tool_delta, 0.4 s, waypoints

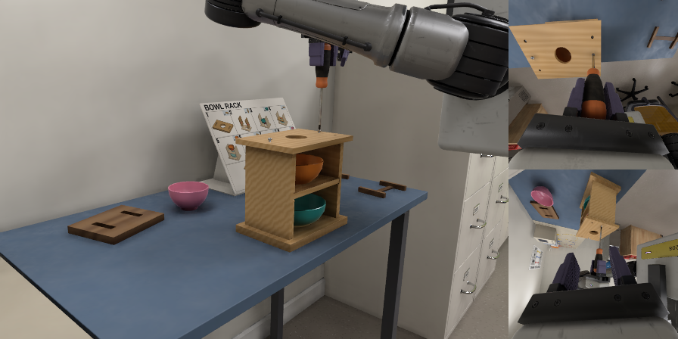R 226 -38 1210, -31 74 -60, 95 21 -23, 50. L 160 -22 985, 0 100 0, 83 0 55, 29. Base. Camera 368, 0 24 97, 100 -1 0

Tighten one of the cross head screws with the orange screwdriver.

R500500500500500500500 L501500504500500533471 B500500500
